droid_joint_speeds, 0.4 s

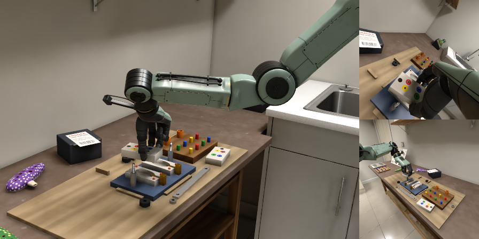R joints -51 36 57 -35 -105 107, 541 381 934, 0 1 -100, 48 -88 -1, 52, tips 20 19 149, 31 90 150, 8 90 149, -14 52 68. Torso joints 775. Base. Camera -459 1140 1477, 71 -62 -33, -64 -76 5

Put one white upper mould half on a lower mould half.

[0.07, 0.21, -0.73, 0.13, 0.27, 0.55, 0.68, 0.000, 0.000, 0.000, 0.000, 0.000, 0.000, 0.000, 0.000, 0.000, 0.000, 0.000, 0.000, 0.000, 0.000, 0.000, 0.000]
